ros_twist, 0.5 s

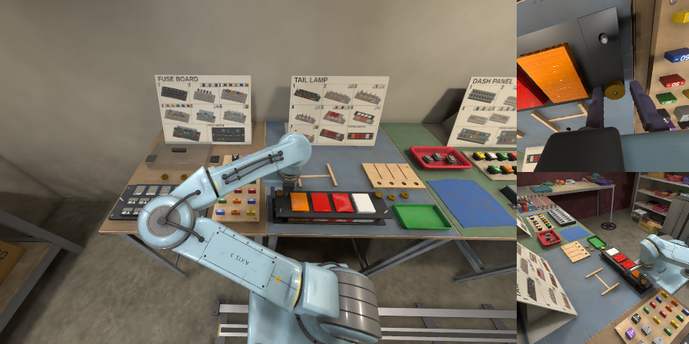R 365 103 72, 0 1 -100, 1 100 1, 35. Base. Camera 18 186 575, 66 1 -76, 2 -100 0

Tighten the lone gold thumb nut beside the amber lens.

twist: {linear: {x: 0.027, y: 0.019, z: 0.000}, angular: {x: 0.00, y: -0.01, z: 2.18}}
gripper: {position: 0.035}
cmd_vel: {linear: {x: 0.000, y: 0.000}, angular: {z: 0.000}}
